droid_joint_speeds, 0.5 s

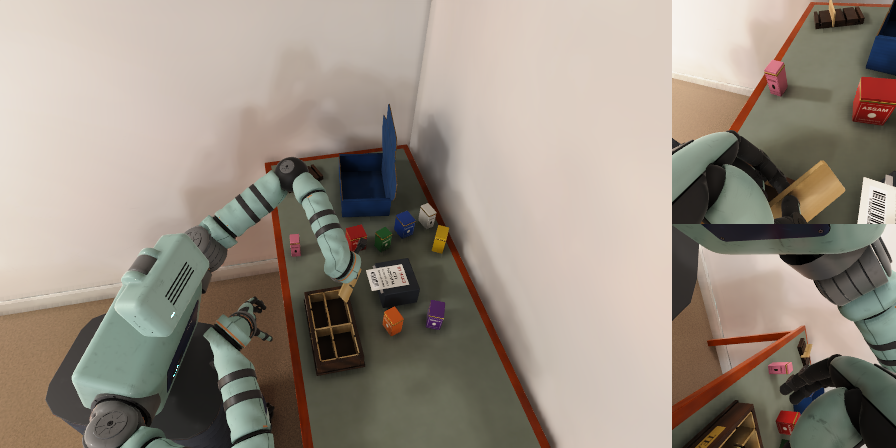R joints 110 42 -56 135 101 -70 15, 321 82 985, 45 25 -86, -49 87 0, 70, tips 13 -1 105, 18 81 106, 3 81 105. L joints 122 75 -100 113 143 -124 -86, 502 300 910, 51 27 -82, 85 -34 41, 0, tips 16 -31 90, 16 -44 92, 6 -38 53. Torso joints 126. Base. Camera 579 -418 1956, -11 65 -75, 99 16 0

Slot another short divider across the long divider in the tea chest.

[0.00, 0.00, 0.00, 0.00, 0.00, 0.00, 0.00, 0.14, 0.000, 0.000, 0.000, 0.000, 0.000, 0.000, 0.000, 0.000, 0.000, -0.02, -0.09, 0.02, 0.13, 0.07, -0.21, -0.35, 1.00, 0.000, 0.000, 0.000, 0.000, 0.000, 0.000, 0.000, 0.000, 0.000, 0.000, 0.000, 0.000, 0.000]
